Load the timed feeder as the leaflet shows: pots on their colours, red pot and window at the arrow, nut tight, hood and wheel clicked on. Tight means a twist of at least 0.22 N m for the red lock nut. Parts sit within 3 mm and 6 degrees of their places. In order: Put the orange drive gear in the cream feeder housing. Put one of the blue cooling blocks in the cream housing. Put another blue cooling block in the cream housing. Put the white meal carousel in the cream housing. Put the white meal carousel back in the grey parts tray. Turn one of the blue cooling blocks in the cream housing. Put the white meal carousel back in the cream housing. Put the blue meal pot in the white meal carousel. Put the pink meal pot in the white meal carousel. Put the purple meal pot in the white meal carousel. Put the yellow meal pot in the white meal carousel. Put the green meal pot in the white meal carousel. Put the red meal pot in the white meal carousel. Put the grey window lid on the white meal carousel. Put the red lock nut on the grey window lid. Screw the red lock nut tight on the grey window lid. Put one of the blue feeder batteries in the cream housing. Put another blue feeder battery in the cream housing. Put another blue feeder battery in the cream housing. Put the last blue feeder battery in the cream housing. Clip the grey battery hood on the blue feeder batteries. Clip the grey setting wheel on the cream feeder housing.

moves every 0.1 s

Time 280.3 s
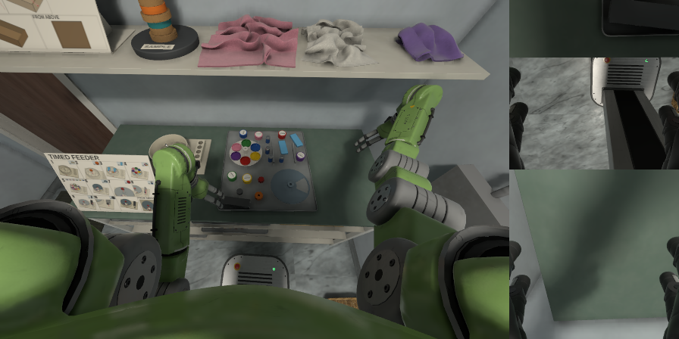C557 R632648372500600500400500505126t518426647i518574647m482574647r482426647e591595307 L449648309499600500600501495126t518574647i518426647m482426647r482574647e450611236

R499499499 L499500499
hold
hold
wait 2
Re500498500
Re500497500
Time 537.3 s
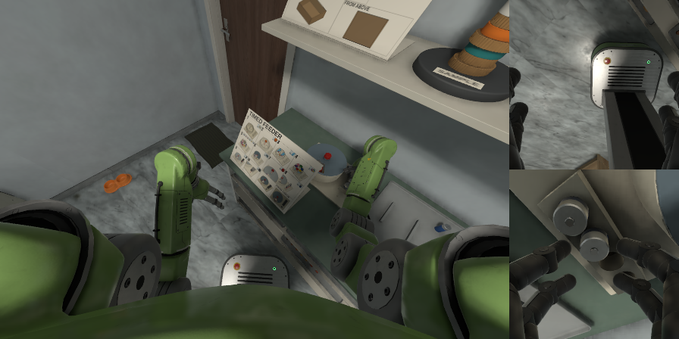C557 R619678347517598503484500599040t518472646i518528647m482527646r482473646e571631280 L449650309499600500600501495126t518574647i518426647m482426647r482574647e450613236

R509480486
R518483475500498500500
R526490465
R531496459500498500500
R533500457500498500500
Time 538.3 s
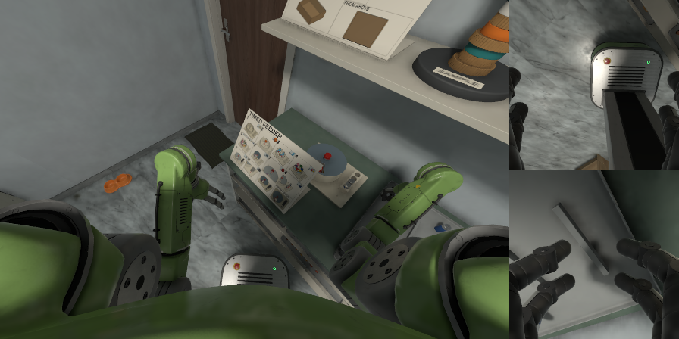C557 R647672313517599504478499598040t518472646i518528647m482527647r482473646e578633265 L449650309499600500600501495126t518574647i518426647m482426647r482574647e450613237

R533500456
R533500456499498500500
R532500457499498500500
R532499457500498499500
R532499457500498499500
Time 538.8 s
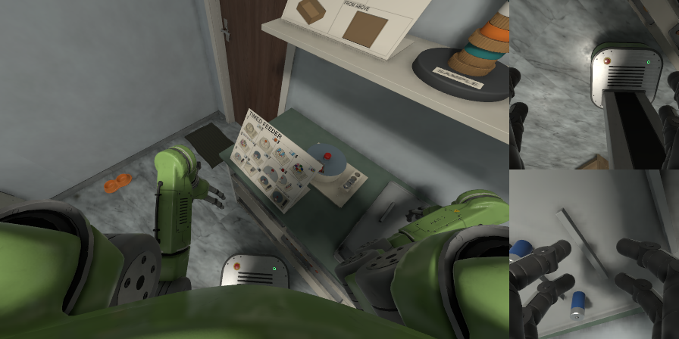C557 R664672291516599505474500597040t518472646i518528647m482527647r482473646e586631258 L449650309499600500600501495126t518574647i518426647m482426647r482574647e450613237

R531500457499497499500
R528499461499497499500
R524500466500498500500
R519502474500498500500
R513504481
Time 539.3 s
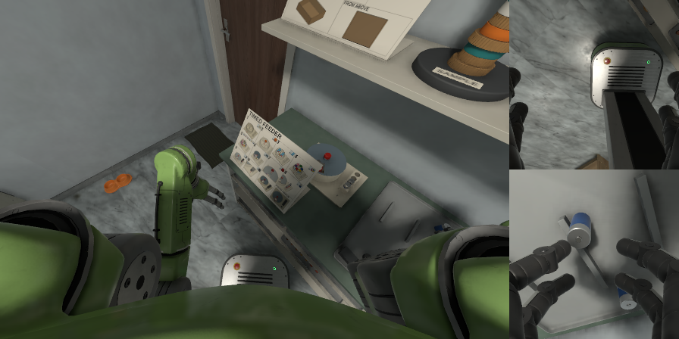C557 R678673272516599505470500595040t518472646i518528647m482527647r482473646e595627253 L449650309499600500600501495126t518574647i518426647m482426647r482574647e450613237

R506502489
R502500496500500499500
hold
hold
hold
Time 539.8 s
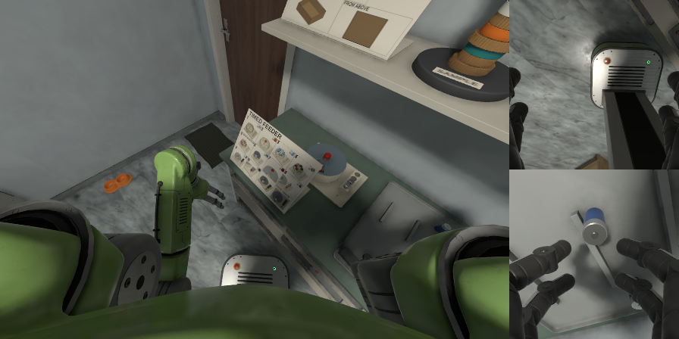C557 R680674270516599505469500595040t518472646i518528647m482527647r482473646e596627252 L449650309499600500600501495126t518574647i518426647m482426647r482574647e450613237

R499499499
R499502499
R498507500
R498512501
R498513500
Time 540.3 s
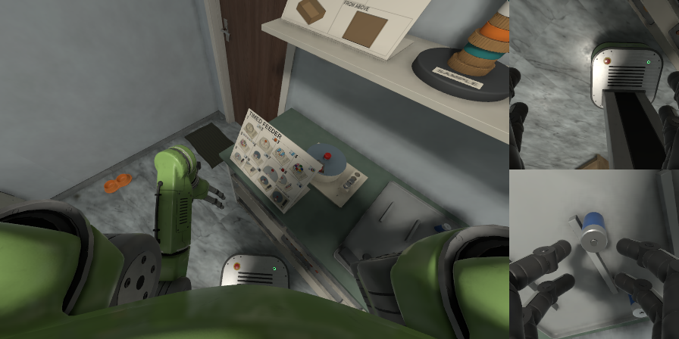C557 R680678270516599505469500595040t518472646i518528647m482527647r482473646e595628252 L449650309499600500600501495126t518574647i518426647m482426647r482574647e450613237

R499511500
R499509499
R499505500
hold
hold
hold
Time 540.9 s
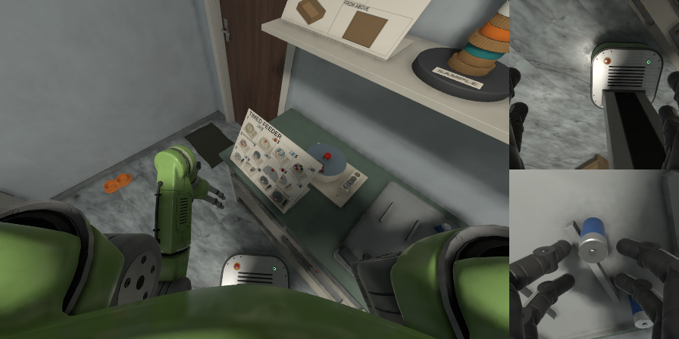C557 R680681270516599505469500595040t518472646i518528647m482527647r482473646e594629252 L449650309499600500600501495126t518574647i518426647m482426647r482574647e450613237

R499499499t500505500i500495500m500495500r500505500
R499500499t500510500i500489500m500489500r500511500
Rt500511500i500488500m500488500r500512500
Rt500510500i500488500m500489500r500511500
Rt500505498i500492497m500492497r500507497
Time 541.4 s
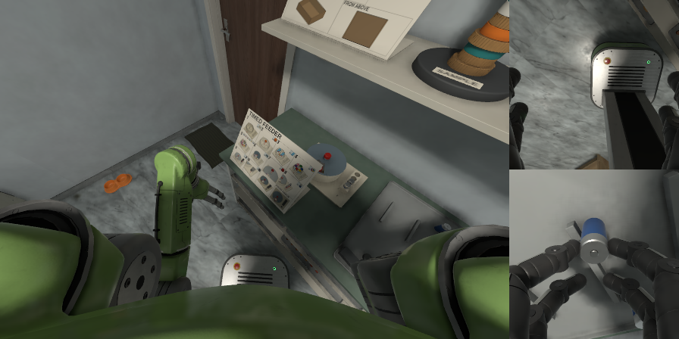C557 R680681270516598505469500595021t518482647i518519648m482514647r482486646e594629252 L449650309499600500600501495126t518574647i518426647m482426647r482574647e450613237

Rt500512494i500480491m500483492r500516492
R499498500t500520489i500469483m500476485r500524485
R499490500t500521490m500480489r500520489
R498482502t500523490i500469484m500482491r500519491
R492478512500499499500m500482491r500518491
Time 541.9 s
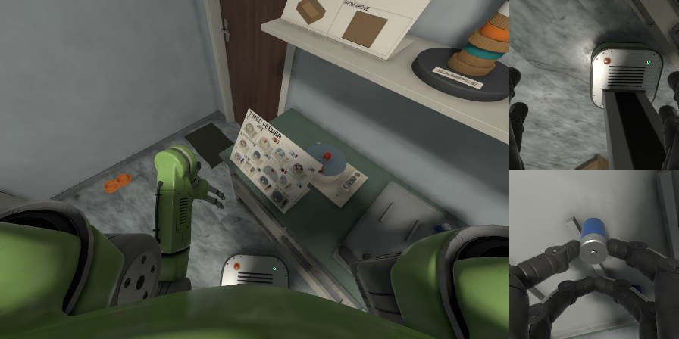C557 R679677271517598505469500595019t518483646i518517646m482505642r482495642e594628252 L449650309499600500600501495126t518574647i518426647m482426647r482574647e449613237

R484479524
R476483536500499500500
R471487545500498501500
R468491549
R468491549500498501500
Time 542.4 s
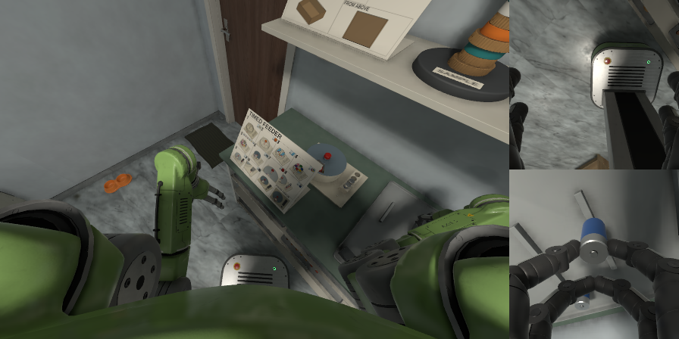C557 R666670292517598505466501594019t518483646i518517646m482505642r482495642e588630258 L449650309499600500600501495126t518574647i518426647m482426647r482574647e450613237

R469490548500497500500
R469490548500497500500
R469490548501497500500
R468490548501497501500
R468490548501497501500
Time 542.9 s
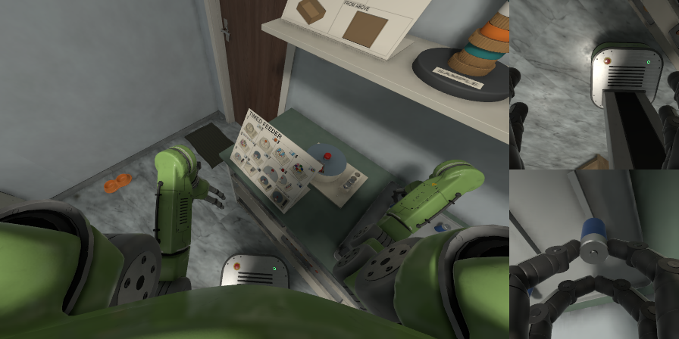C557 R650665317516598506462501592019t518483646i518517646m482505642r482495642e583629268 L449650309499600500600501495126t518574647i518426647m482426647r482574647e450613237

R468490548500497501500
R469490548
R469490547501498500500
R471491544501498500500
R474492538501498500500
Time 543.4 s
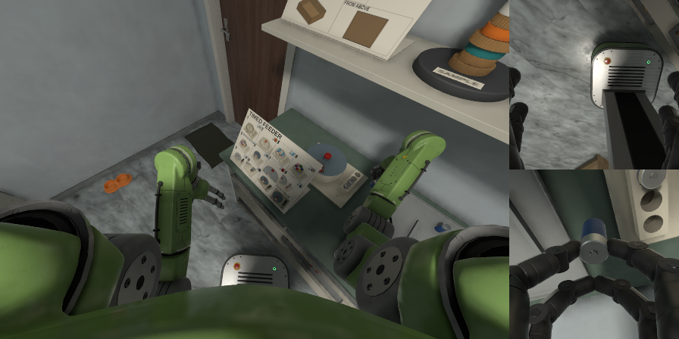C557 R635661341516599506458501591019t518483646i518517646m482505642r482495642e579626279 L449650309499600500600501495126t518574647i518426647m482426647r482574647e450613237

R480496530
R485500521
R492500511
R496499503
hold
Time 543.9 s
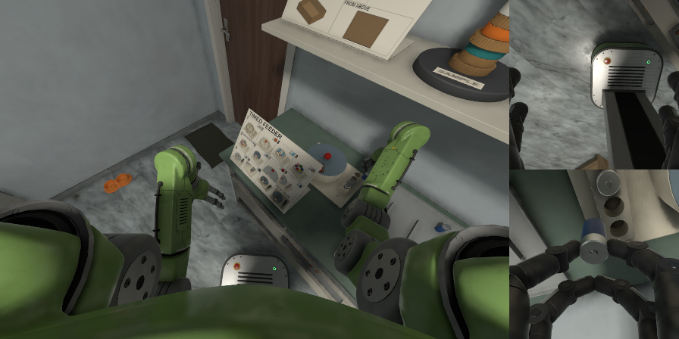C557 R630661349516598507458500591019t518483646i518517646m482505642r482495642e578624284 L449650309499600500600501495126t518574647i518426647m482426647r482574647e450613236

hold
hold
hold
R494505505
R489510511
R487513512500499500500
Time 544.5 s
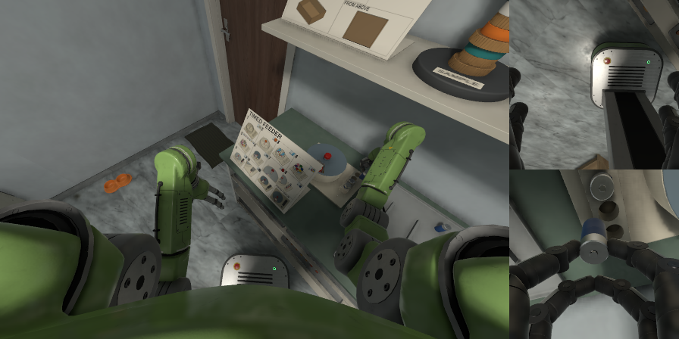C557 R628664351516598507458500591019t518483646i518517646m482505642r482495642e577624285 L449650309499600500600501495126t518574647i518426647m482426647r482574647e450613237

R490512509500499499500
R493513504
R496512502
R498510500
R499506499
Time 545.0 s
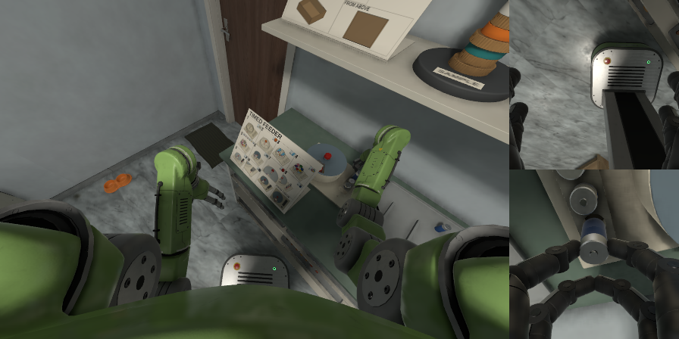C557 R625670354516598507457501590019t518483646i518517646m482505642r482495642e575626286 L449650309499600500600501495126t518574647i518426647m482426647r482574647e450613236

R499506499
R499506499
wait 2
R499499499
hold
R499500499
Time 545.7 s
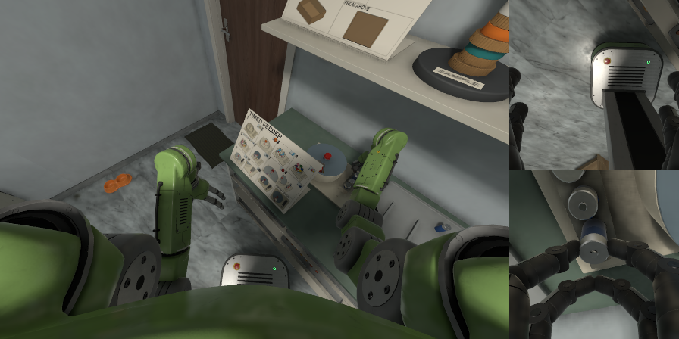C557 R625673354516598507457501590019t518483646i518517646m482505642r482495642e575626285 L449650309499600500600501495126t518574647i518426647m482426647r482574647e450613236

R499504499
R499509499
R499511499
R499510499
R500508499
